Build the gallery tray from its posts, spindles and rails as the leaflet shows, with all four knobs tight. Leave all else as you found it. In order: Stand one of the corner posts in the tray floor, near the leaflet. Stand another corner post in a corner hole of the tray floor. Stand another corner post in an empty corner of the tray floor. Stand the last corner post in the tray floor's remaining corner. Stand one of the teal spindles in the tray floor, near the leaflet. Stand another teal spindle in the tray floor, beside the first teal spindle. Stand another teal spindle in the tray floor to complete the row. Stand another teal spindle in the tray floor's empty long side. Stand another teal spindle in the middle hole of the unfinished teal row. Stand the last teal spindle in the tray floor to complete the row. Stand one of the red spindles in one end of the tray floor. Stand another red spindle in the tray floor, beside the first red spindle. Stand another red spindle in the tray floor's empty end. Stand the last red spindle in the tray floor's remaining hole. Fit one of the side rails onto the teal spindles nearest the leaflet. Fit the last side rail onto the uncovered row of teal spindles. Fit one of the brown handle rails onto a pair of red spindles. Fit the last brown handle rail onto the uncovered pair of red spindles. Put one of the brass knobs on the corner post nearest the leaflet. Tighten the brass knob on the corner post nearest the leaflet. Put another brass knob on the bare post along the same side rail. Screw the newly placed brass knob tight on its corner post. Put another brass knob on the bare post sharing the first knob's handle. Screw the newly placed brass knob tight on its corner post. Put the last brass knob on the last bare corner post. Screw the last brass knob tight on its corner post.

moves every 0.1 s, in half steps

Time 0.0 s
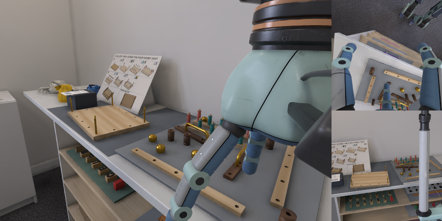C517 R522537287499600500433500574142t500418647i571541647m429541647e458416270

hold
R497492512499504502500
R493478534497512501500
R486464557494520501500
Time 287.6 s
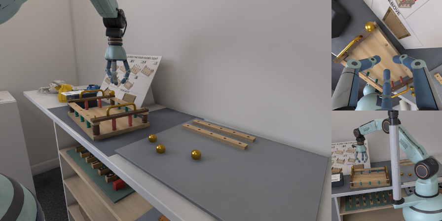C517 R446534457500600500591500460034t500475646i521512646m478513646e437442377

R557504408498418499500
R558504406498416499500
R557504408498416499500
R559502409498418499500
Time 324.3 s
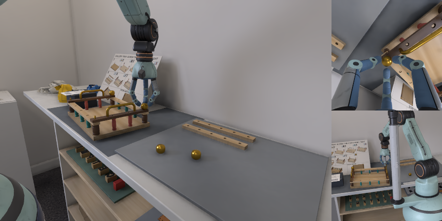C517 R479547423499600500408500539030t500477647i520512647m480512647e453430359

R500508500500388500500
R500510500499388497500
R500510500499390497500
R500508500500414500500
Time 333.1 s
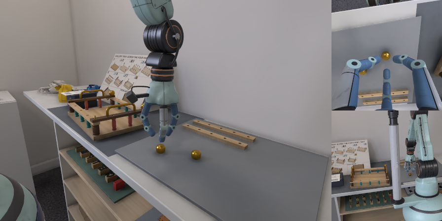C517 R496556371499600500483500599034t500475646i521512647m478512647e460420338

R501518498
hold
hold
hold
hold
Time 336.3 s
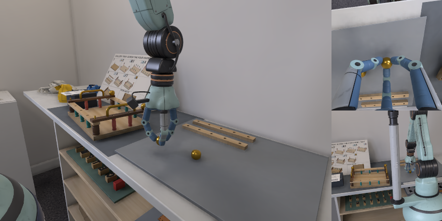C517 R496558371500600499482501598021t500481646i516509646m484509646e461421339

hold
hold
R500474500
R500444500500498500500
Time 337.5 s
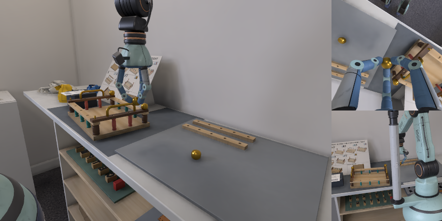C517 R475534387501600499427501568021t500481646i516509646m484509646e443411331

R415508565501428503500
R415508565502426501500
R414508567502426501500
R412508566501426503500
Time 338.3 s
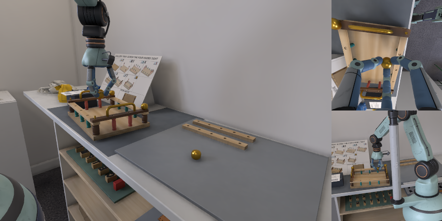C517 R438537416501600499407500464021t500481646i516509646m485509646e435418349

R414508567501426503500
R415508565501426503500
R415508565502426501500m512491493
R414508567502426501500
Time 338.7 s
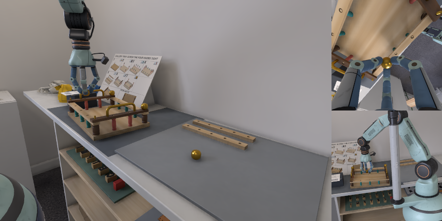C517 R419538430500600499440500420021t500481646i516509646m485509646e428424360

R414508567502426501500
R416508563502428501500
R425510557502436501500
R440514548500448500500
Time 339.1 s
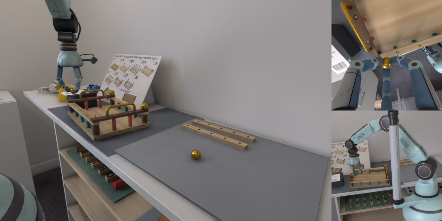C517 R401540444500600499489499401021t500481646i516509646m484508646e419434370

R462520531500466500500
R482522515502484501500
R494514506
hold
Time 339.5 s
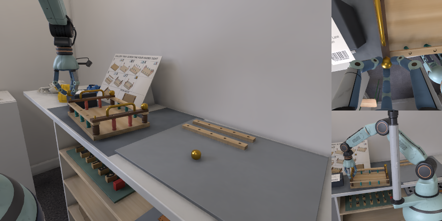C517 R396544448500600499506499400021t500481646i516509646m484508646e415439375

hold
hold
hold
R498506499
R497512501
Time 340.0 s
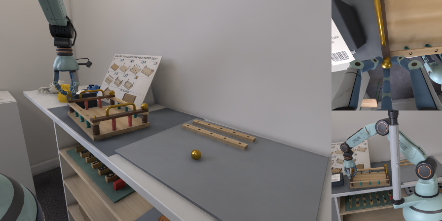C517 R396545448500600500506500400021t500481646i516509646m484508646e415439375

R499512502
R499512502
R500512500
R500510500
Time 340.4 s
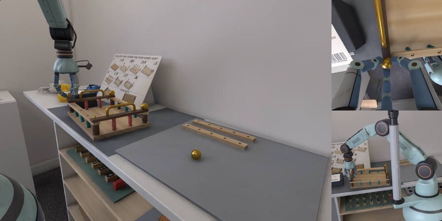C517 R396547449500600500506500400021t500481646i516509646m484508646e415440376

hold
hold
hold
hold
R499500502500506500500i489494495m511491494
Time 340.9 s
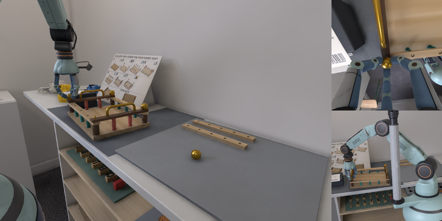C517 R396548448500600499506499400021t500481646i516509646m485509646e415440376

R499500502500546500500t500509496m510492494
R499500502500588500500i490494495
R499500502501606503500
R499500502501612503500m509492495
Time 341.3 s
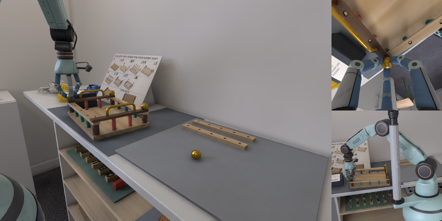C517 R396548449500600500454500411021t500481646i517509646m485509646e415440376

R499500502499614502500
R499500502500610500500
R500500500500610500500
R500500500499612502500t500508496i489496495
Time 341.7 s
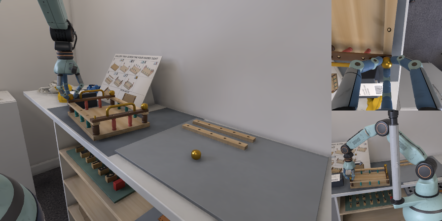C517 R396548449500600500401500486021t500481646i517509646m485509646e415440376

R500500500499610502500
R500500500500610500500
R500500500500612500500
R500500500501610503500
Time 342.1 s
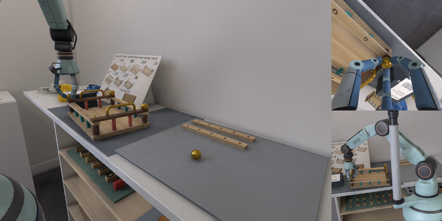C517 R396548449500600500423500564021t500481646i516509646m484508646e415440376

R500500500501610503500
R500500500499610502500
R500500500499612502500
R500500500500612500500
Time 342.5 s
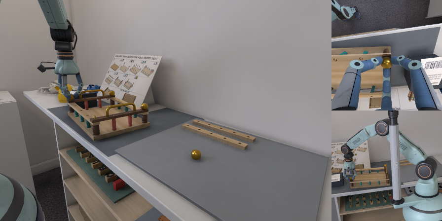C517 R396548449500600501496499600021t500481646i516509646m484508646e416440375

R500500500500610500500
R500500500499610502500
R498500499499610502500
R498500499500610500500
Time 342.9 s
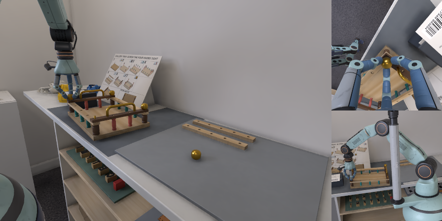C517 R396548449500600500563500577021t500481646i516509646m484509646e415440376

R498500499500612500500
R498500499502610501500
R499500502501610503500
R499500502499610502500
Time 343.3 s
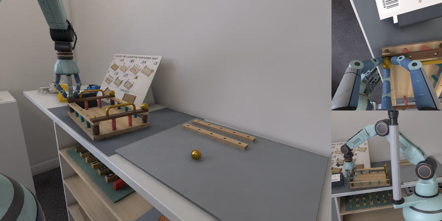C517 R396548448500600500600500494021t500481646i516510646m484509646e415440376

R497500501500610500500i491494496
R497500501500612500500
R499500502499612502500
R499500502499604502500
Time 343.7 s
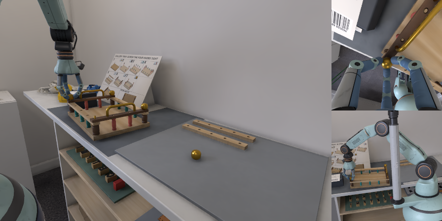C517 R396548448500600499563499422021t500481646i517510646m484509646e415441376

R499500502500564500500
R499500502502522501500
hold
R499500502500500500500
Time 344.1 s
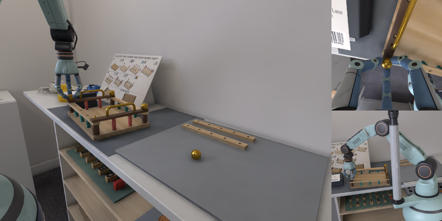C517 R396548448500600499547500412021t500481646i517509646m484509646e415440376

hold
hold
R499498502t500506498i492496497m507493496
R499494502501492498500t500502499i497499499m502498499
R499490502501452498500t500499500i501501500m499501500
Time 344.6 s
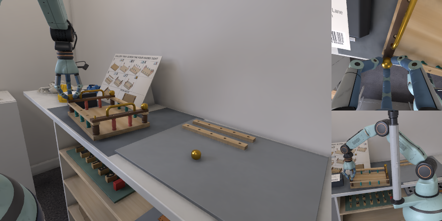C517 R396548448500600499548499412022t500481646i517510647m484509647e415441376

R500486500500410500500t500497500i502501500m498501500
R500490500500394500500
R500498500500390500500t500499500i502500500m497502500
R500500500500390500500t500499500
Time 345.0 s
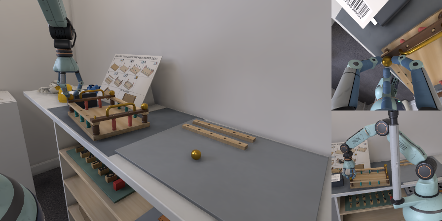C517 R395546449501600499591499458026t500479646i518511647m482510647e415440375

R500500500500390500500
R500500500501390498500t500499501
R501500498501390498500t500499501i501501500
R501500498500388500500
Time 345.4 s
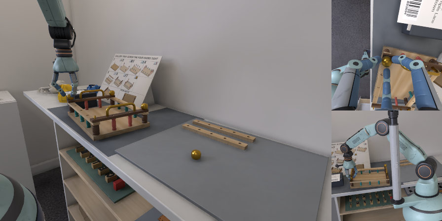C517 R395546449501600500587499549029t500478647i519511647m480511647e415439375

R502500501500390500500
R502500501500390500500
R500500500498388499500
R500500500501388498500
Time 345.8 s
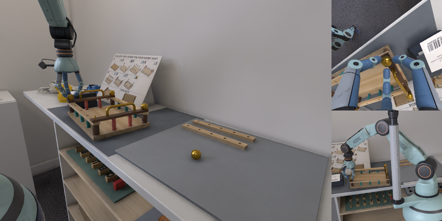C517 R396546449500600500521500598030t500477647i520512647m480512647e415439375

R500500500501390498500
R500500500500390500500
R500500500500390500500
R500500500501390498500
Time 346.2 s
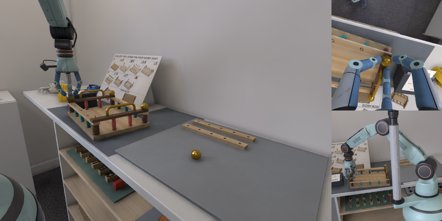C517 R396546449499600501442499582030t500477647i520512647m480512647e416439375

R500500500501390498500
R500500500499390497500
R500500500499388497500
R500500500500388500500
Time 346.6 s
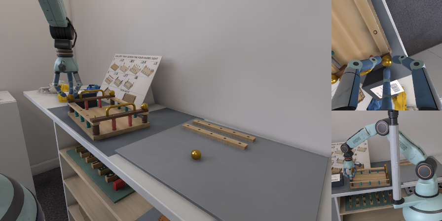C517 R396546449500600500401500511030t500477647i520512647m480512647e416439375

R500500500500390500500
R500500500501390498500
R500500500501392498500
R500504500500390500500
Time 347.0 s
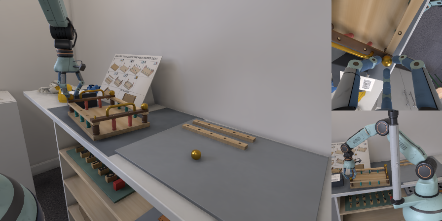C517 R396546449500600500425500434030t500477647i520512647m480512647e416439375

R500508500500390500500
R500510500501390498500
R500510500501398498500
R500506500500436500500
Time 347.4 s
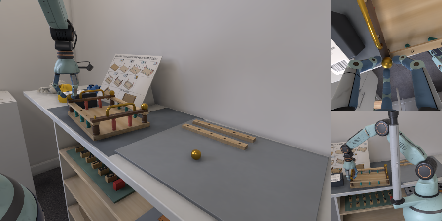C517 R396548449500600500496500400030t500477647i520512647m480512647e415440376

R500502500500476500500
hold
hold
Rt500506500i496497500m504497500
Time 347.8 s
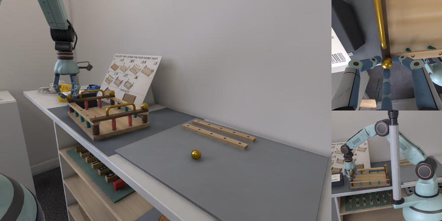C517 R396548449500600500507500400030t500477647i520512647m480511647e415440376

hold
Rt500506500i495497500m505497500
Rt500502499i499499499m501500499
Rt500505497i495497497m505497497
Rt500508496i491495495m509495495
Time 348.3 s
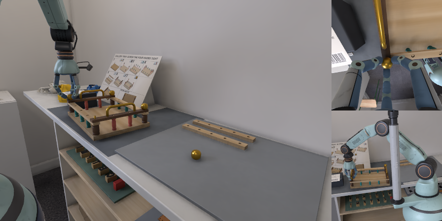C517 R396548449500600500507500400023t500481647i517510647m483510646e415440376

R500500500500508500500t500510495i488493494m512493494
R500500500500548500500
R500500500500588500500t500509496
R500498500500606500500m510493495
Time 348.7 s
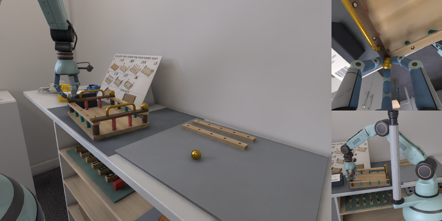C517 R396549449500600500472500404021t500482646i517509646m484510646e415440376

R500498500499610502500
R500500500499612502500
R500500500499612502500
R498500499500610500500
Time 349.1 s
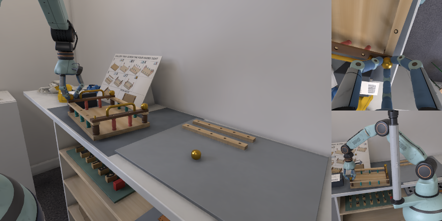C517 R396549449499600500406499466021t500482646i517509646m484510646e416440376

R498500499500610500500
R500500500499610502500
R500500500499610502500i488496495m509493495
R500500500500610500500
